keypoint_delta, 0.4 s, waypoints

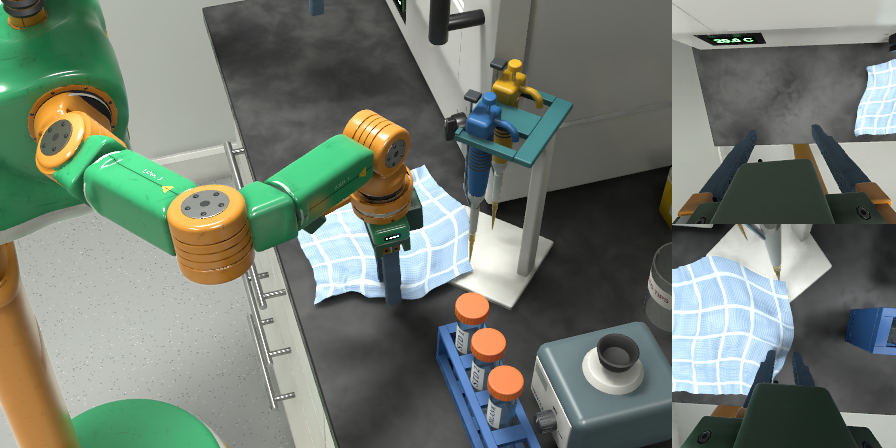R 38 997 825, 7 100 2, 24 1 -97, 24. L -59 862 1216, 0 100 0, 31 0 -95, 80. Camera 1927, -2 74 68, 100 2 0

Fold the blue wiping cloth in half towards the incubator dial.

R501516501500501501500501501 L500500500500500500500500500
